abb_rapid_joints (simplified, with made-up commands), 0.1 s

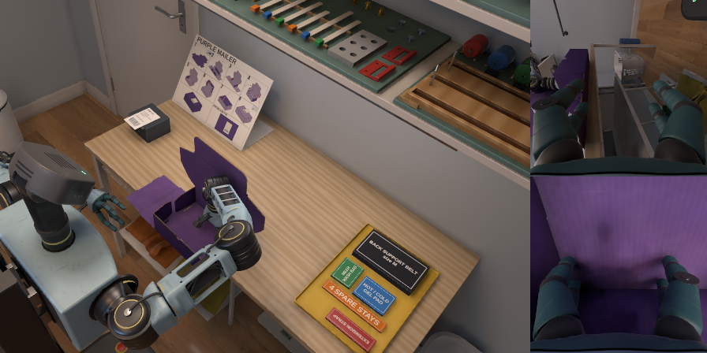R joints 101 11 -118 79 -73 67 153, 496 -22 804, -1 0 -100, 2 100 0, 112, tips 19 -66 131, 19 66 131, -19 66 132, -19 -66 131. L joints -9 71 -34 80 -18 72 47, 328 303 721, 17 -96 -24, -5 23 -97, 90, tips 18 53 131, 19 -53 131, -19 -53 131, -19 53 131. Torso joints 611. Base. Camera -108 -674 2031, 54 43 -73, 69 -72 8
T_ROB_R: MoveAbsJ [100.7,10.6,-118.2,79.3,-73.3,67.2,153.4], v10, fine, tool0;
T_ROB_R: g_MoveTo 111.7;
T_ROB_R: Set_thumb [18.6,-65.8,131.3];
T_ROB_R: Set_index [18.6,65.8,131.3];
T_ROB_R: Set_middle [-18.6,65.8,131.6];
T_ROB_R: Set_ring [-18.6,-65.8,131.1];
T_ROB_L: MoveAbsJ [-9.3,71.3,-34.1,80.3,-18.4,72.0,47.4], v10, fine, tool0;
T_ROB_L: g_MoveTo 90.2;
T_ROB_L: Set_thumb [18.2,53.1,130.7];
T_ROB_L: Set_index [18.6,-53.2,130.8];
T_ROB_L: Set_middle [-18.6,-52.9,131.2];
T_ROB_L: Set_ring [-18.6,52.9,131.0];
Set_torso [610.8];
Set_base [0.0,0.0,0.0];

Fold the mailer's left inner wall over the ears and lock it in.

T_ROB_R: MoveAbsJ [98.5,9.7,-119.2,77.5,-74.6,65.2,153.1], v150, fine, tool0;
T_ROB_R: Set_index [18.6,65.1,131.4];
T_ROB_R: Set_middle [-18.6,65.8,131.7];
T_ROB_R: Set_ring [-18.6,-65.7,130.9];
T_ROB_L: MoveAbsJ [1.9,62.0,-37.1,72.0,-27.2,72.7,53.7], v500, fine, tool0;
T_ROB_L: g_MoveTo 89.9;
T_ROB_L: Set_thumb [18.5,52.3,131.2];
T_ROB_L: Set_index [18.6,-52.9,130.6];
T_ROB_L: Set_middle [-18.6,-53.1,131.2];
T_ROB_L: Set_ring [-18.6,53.1,131.0];
Set_base [0.0,-0.1,0.0];
